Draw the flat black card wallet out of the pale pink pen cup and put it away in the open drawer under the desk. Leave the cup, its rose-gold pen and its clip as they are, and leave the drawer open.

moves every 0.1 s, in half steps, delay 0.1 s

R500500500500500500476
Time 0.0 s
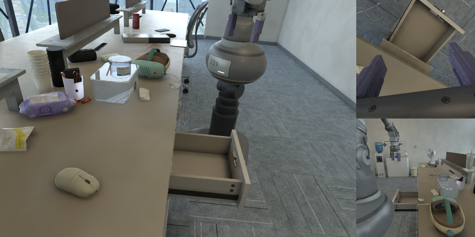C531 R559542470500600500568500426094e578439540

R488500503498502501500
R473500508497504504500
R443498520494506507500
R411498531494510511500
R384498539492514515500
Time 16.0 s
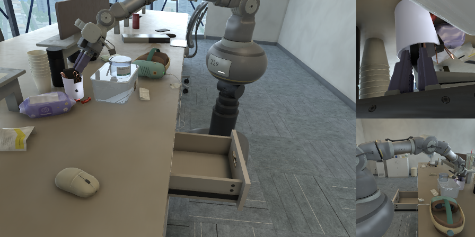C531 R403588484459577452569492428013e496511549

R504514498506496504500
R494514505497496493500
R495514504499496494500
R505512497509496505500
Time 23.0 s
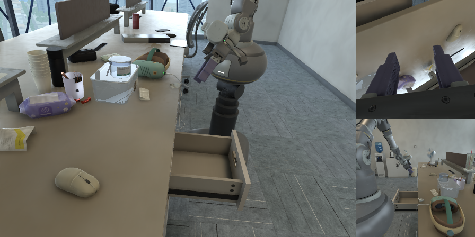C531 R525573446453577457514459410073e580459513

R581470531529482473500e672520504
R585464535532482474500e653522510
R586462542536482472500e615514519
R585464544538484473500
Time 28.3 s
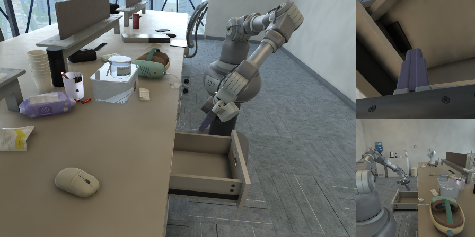C531 R531631452459590513584543465000e602528494

R448578489513464518500
R450576492511474519500
R452578496508486521500
R452580501506492522500
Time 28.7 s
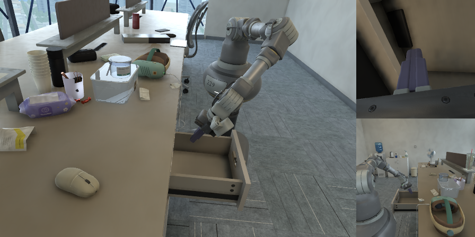C531 R523643451449585511583553482000e600541491

R452582507505496524500
R454582510505498524500
R455582512505500524500
R459578511504500522500e498622514
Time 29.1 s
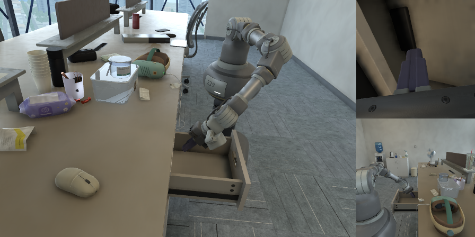C531 R516656452439578513576563485000e600558490

R465566510503500521500e500604518
R475552507501498517500
R485532505
hold
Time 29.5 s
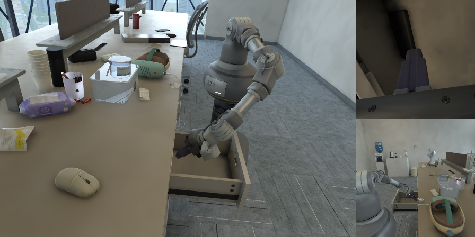C531 R511665453431571514570570486000e599572493

hold
R500500500500500500500
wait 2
R489504501501500506500
R478508501502500514500
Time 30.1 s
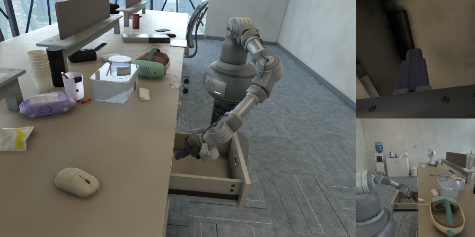C531 R511666453431571514570571486000e599574493

R465516505504500522500
R454520510504500527500
R443522511506500532500
R435522513507500539500e450588530
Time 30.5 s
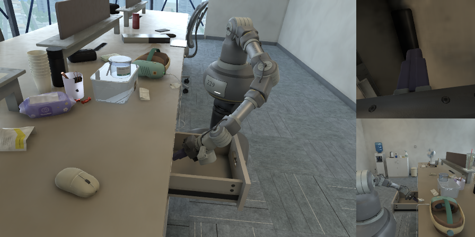C531 R505668454424563516562578487000e597584496

R435520513507500539500e440580528
R439516511507498534500e437564525
R454512510505498524500e449544517
R468512508e461528512
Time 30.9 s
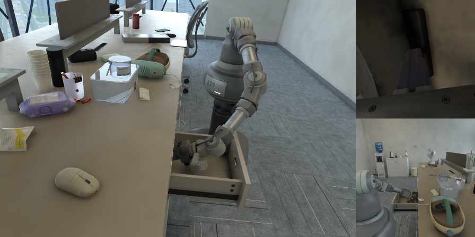C531 R496671456413547518546588491000e588595499

R483512506502500508500e474514510
R493512503e482508504
Re487502501
hold
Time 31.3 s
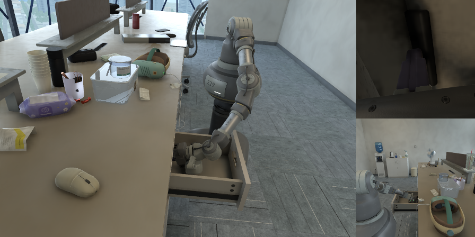C531 R493673457411542518541591492000e584597500

hold
hold
hold
R505502497497500495500
R511502495497500488500
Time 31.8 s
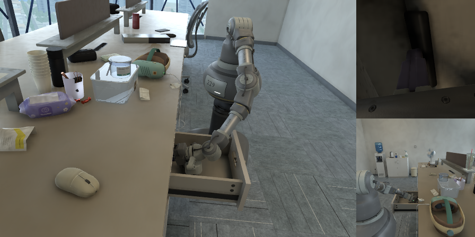C531 R493673457411542518541591492000e584596500

R521504492495500480500e514456478
R530504488494500474500
R536504488493500470500
R542504485494500468500
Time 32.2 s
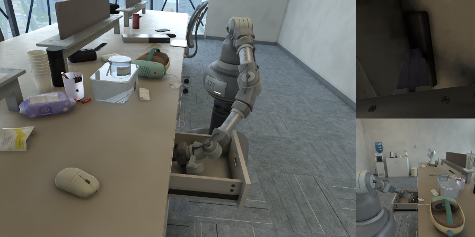C531 R495673455415550517549586490000e586589497

R545506483494500468500
R550506483494500468500
R551506483494500468500
R555506481493500466500
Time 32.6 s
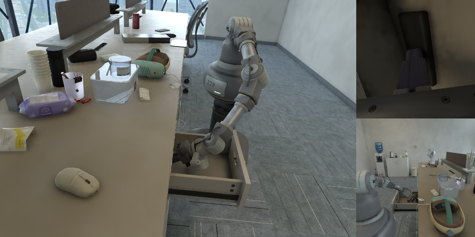C531 R502673453425564515563577487000e588580493

R557506480493500466500
R561506478493500466500
R562506477494500468500
R562506477494500468500
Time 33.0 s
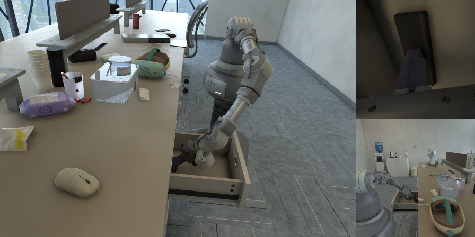C531 R510673450437576513575565485000e587570490

R562506477494500468500
R562508477492502468500
R562508477493500470500
R559508479494500472500
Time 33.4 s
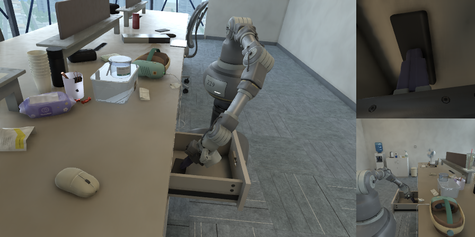C531 R519674446450586510584551483000e584563489

R553508482495500476500
R550506483496500478500
R540506486496502482500
R531504490495500485500
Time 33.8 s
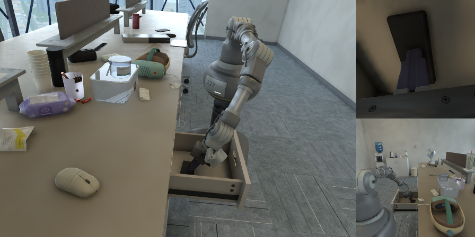C531 R527674443460592508590540482000e581559488

R521498492493500486500
R514488496489498485540
R506472499483498482540
R504456503476496476540
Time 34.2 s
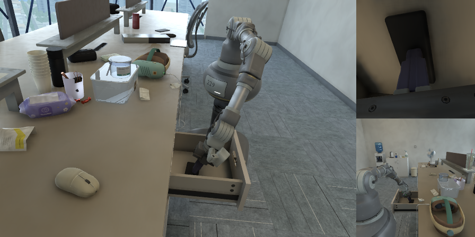C531 R531674442468594504593533481000e578554488

R504446514470494470540
R503442521467492467540
R505442524466492470540
R504446522469494472500
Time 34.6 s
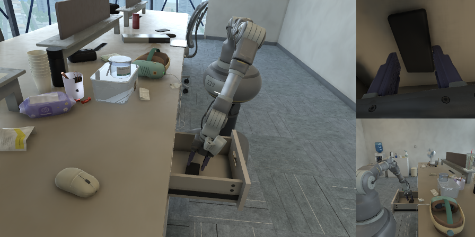C531 R531666444482598489597516480070e563536491

R504456518476496478500
R501468513483496482500
R502480508
hold
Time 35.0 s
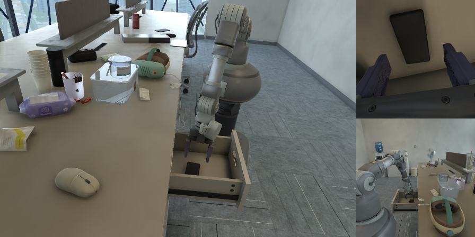C531 R532660447493597476598502481080e548527498

hold
hold
hold
R494512492496500500500
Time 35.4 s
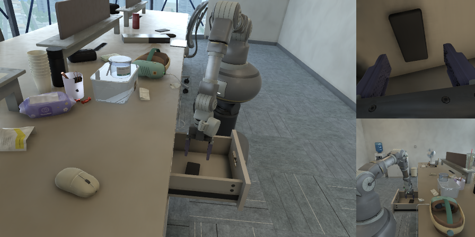C531 R532659447495597475598500482080e547527499

R491528485490500502500
R485544476486500502500
R485554472484500503500
R485552472
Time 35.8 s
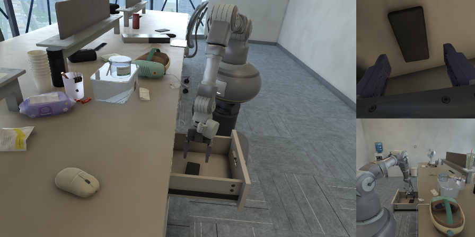C531 R530663445495595470598500482080e544532498

R489550476
R493546481
R494544483
R497540484
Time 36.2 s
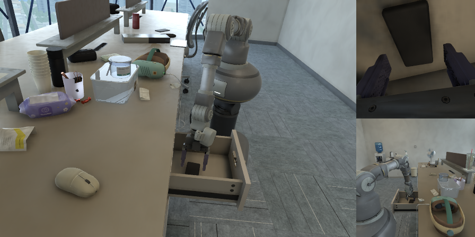C531 R528671441494594467598500482080e542541498

R496536486
R498524492
hold
hold
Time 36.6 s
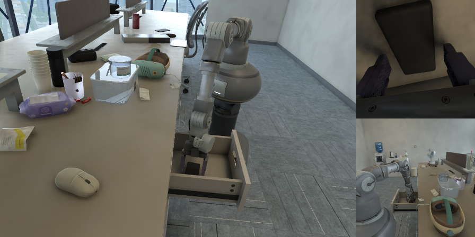C531 R528676439494594467598500482080e542546497

R500500500498500501460
R500500500498500501460
R500500500500500500460
hold
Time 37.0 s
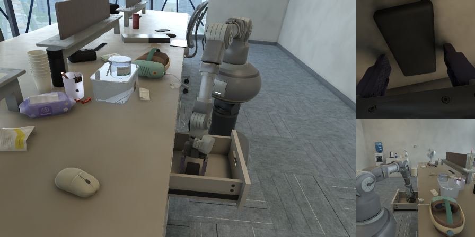C531 R528676439494594466598500482080e542546497

R500500500500500500460
R501500502500500500490
R501500502500500500490
R501500502500500500490
hold
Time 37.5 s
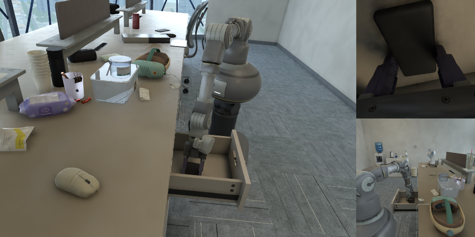C531 R528676439494594466598500482057e542546497

R500500500
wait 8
R500484500
R504468498500498500500
R522448496500490500500
R548442493500482500500
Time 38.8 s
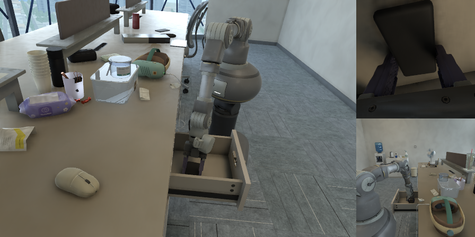C531 R528674439494594466598500482057e542543497

R574462492502476499500
R586492491502478499500
R571522491502484499500
R546542494500490500500
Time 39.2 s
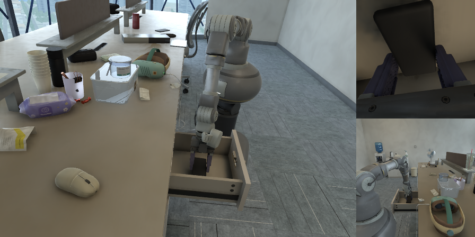C531 R538669438498594466600500493057e547539496

R519544498
R506540499499498498519
R503526501
hold
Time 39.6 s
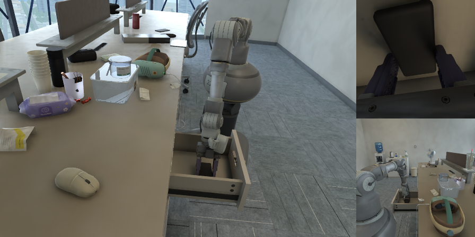C531 R542675437499594466600500496057e548545495

hold
R500502500
hold
hold
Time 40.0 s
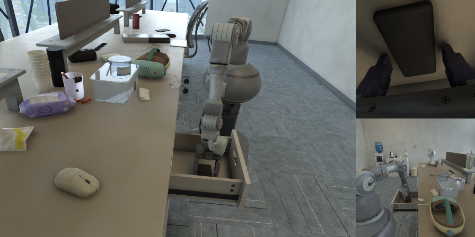C531 R542677437499594466600499496076e547546495

hold
R500482500
R500462500
R500428500
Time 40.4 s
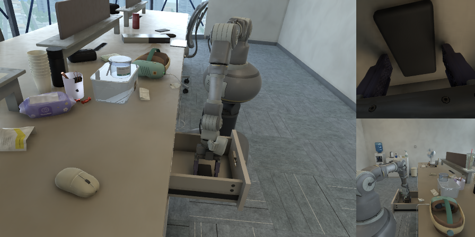C531 R542675437499594466600499496076e547544495

R501404502498502501500
R500390500497514504500
R500388500497528504500
R500392500495540504500
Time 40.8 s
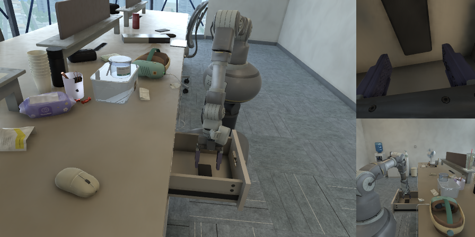C531 R542660437497594465600500491076e551530496

R500394500495546504500
R500396500494550507500
R500396500494550507500
R501396502494552507500
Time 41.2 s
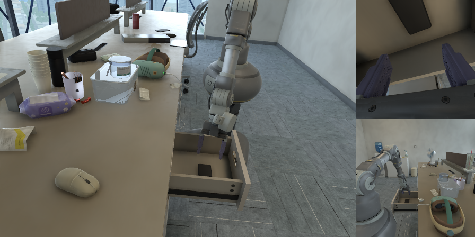C531 R542644437486592465594502467076e565516497

R499396503494552507500
R497396504494552507500
R495394504494552507500
R494394507493552508500
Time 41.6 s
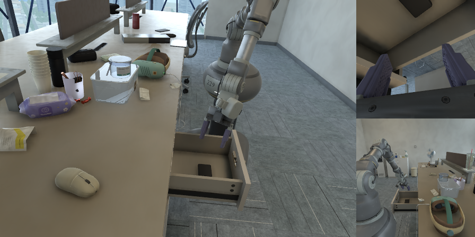C531 R542629438474591467582503443076e583507499

R494394507493552508500e639484528
R493394510493552508500
R492394511493552508500
R492394511493552508500
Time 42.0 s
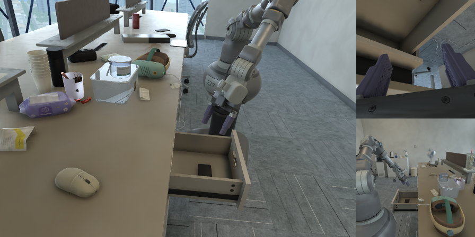C531 R540613440463589473564503423076e602504504

R490394511494552507500
R491394513495552509500
R491394513495550509500
R493394512495550509500
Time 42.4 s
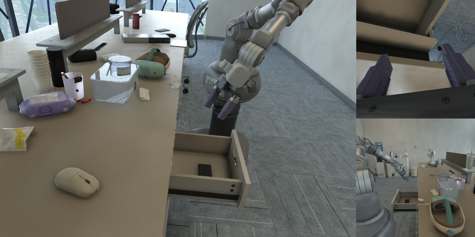C531 R539597442454587481541502409076e615505508

R492398515494550507500
R493408512494546507500
R493420512494540507500
R495438509496532506500e522518501
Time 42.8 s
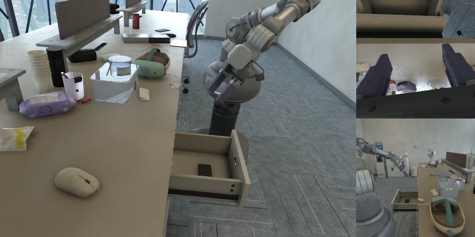C531 R538583444448585490518500402076e621507510

R496454506498522505500
R497472504499514503500
hold
hold
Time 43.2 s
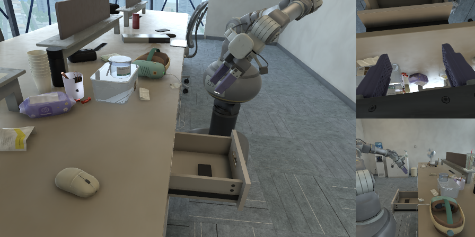C531 R537577444446584495508499400076e623508510

hold
hold
hold
hold
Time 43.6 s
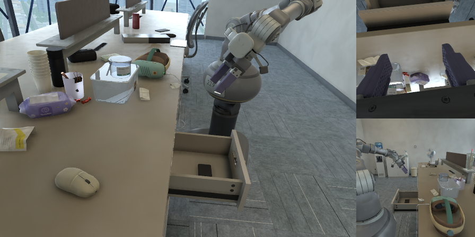C531 R537577444446584495508499400076e623508510

hold
hold
hold
hold
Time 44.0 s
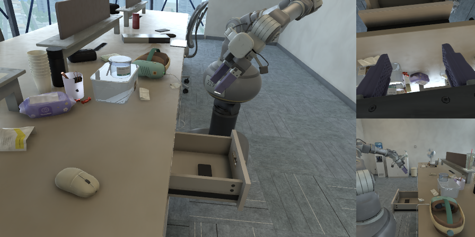C531 R537577444445584495508499400076e623508510

done
